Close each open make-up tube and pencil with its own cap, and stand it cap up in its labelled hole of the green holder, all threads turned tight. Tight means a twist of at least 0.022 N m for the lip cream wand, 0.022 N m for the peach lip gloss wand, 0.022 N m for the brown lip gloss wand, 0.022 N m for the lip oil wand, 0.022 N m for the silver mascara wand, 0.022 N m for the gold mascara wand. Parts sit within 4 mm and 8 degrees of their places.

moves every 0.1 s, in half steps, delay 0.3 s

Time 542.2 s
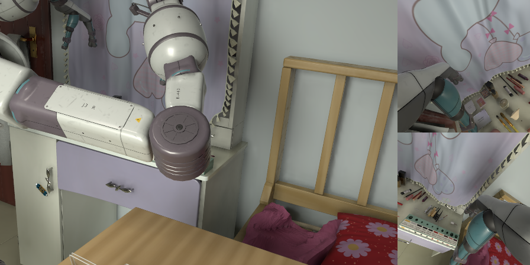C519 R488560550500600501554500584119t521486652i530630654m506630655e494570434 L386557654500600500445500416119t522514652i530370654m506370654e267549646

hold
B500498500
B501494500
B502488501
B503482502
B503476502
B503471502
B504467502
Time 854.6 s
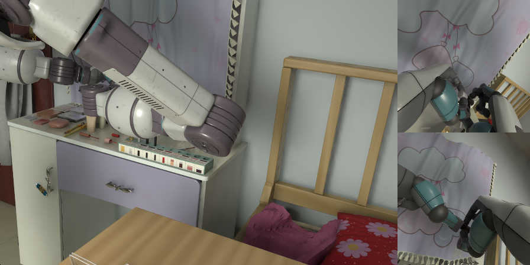C519 R461584595540551576551418528006t525539633i527575636m509556580e512571470 L451581597589535470462521410006t525462633i527427635m509445579e280557594

Rt500504499i501495498 L501502502529512487500
L501504502526510489500e536640368
Rt500505498i501494497m500500499 L499504503524508489500
Rt500504498i501496498 L498504501523508488500
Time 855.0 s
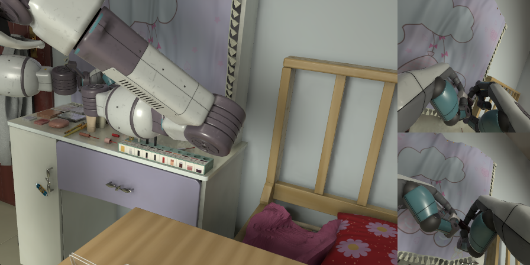C519 R461584595540551576551418528006t525539633i527575636m509556580e512571470 L452581597589532469456548424006t525462633i527427635m509444578e280575581

Rt501505498i501495498 L500500500523508488500e551574418
Ri501496498 L501500502523510488500
L503498501531512486500
Rm500500501 L501500502548520481500
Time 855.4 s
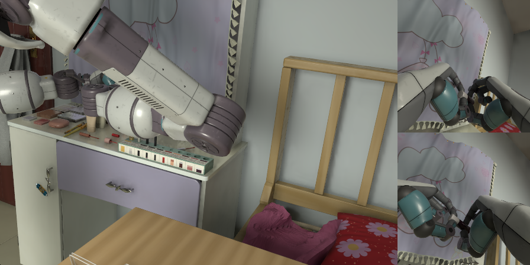C519 R461584595540551576551418528006t524538634i527574635m509556579e512571470 L452581597589532469455564437006t525462633i527427635m509444578e288598558

L503498501567528473500
L503496501578532468500
Rt501506498i501495498 L503498503583534465500e598496538
Rt500505498i500496498 L503498501588536466500
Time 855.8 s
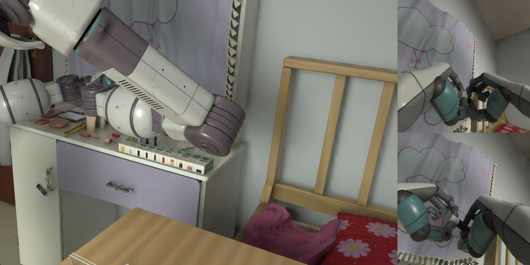C519 R461584595540551576551418528006t524538634i527574635m509556579e512571470 L451581597590530468458581458006t525462633i527427635m509444578e300608547

L503496501588538466500
Rt501506498i501495498m500500499 L502496499588538467500e566454589
Rt501505498i501497498 L502496499588538467500
L502496499588536467500
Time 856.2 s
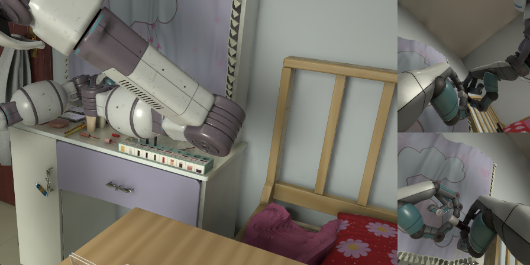C519 R461584595540551576551418528006t524538634i527574635m509556580e512571470 L452580597589528465477596518006t525462633i527427635m509444578e319609551

L500496500589536469500
Rm500500501 L500498500589536469500e532444573
L500496500591536468500e514438575
L501496497589536469500e487426584
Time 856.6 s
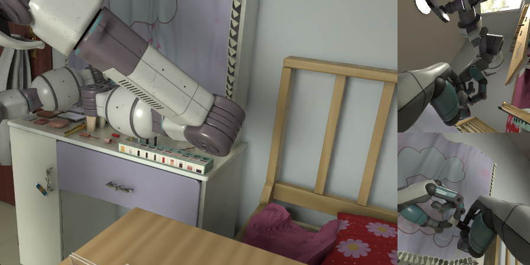C519 R461584595540551576551418528006t524538633i527574635m509556579e512571470 L452580596587528461510569571006t525462633i527427635m509444578e330601567

Ri500495498 L499496498591536468500e466418587
Ri500496499 L497500499588534467500e463424573
L497500499588534467500e457430561
L499500498588534466500
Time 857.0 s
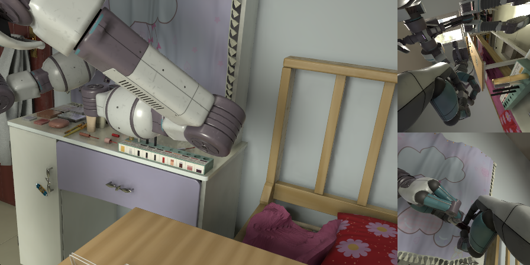C519 R461584595540551576551418528006t524538633i527575635m509556580e512571470 L452580596585532459537519591006t525462633i527427635m509444578e333589581

L499500498588534466500
L498502496588534466500
L497500499588534466500
L497500499586532466500
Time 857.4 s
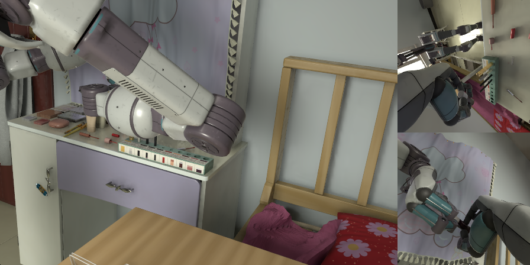C519 R461584595540551576551418528006t525539633i526575636m509556580e512571470 L451580596584537460554456572006t525462633i527427635m509444578e325576593

L497502499582530468500
L499502498570526471500
L500502500559522476500
L500502500547518482500
